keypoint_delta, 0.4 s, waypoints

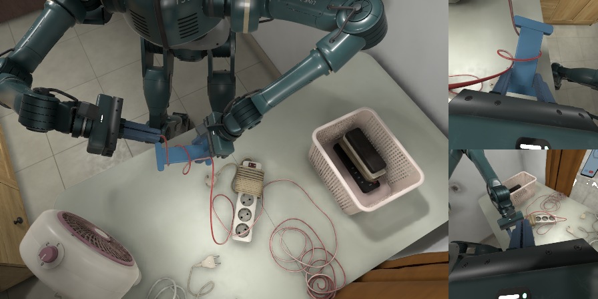R -154 584 286, 88 48 0, 0 0 -100, 2. L -82 798 343, -61 78 -12, -19 0 98, 46. Camera 911, -1 92 40, 100 1 0

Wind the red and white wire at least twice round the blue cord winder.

R500500500500500495500500504 L499499500503502490499502510
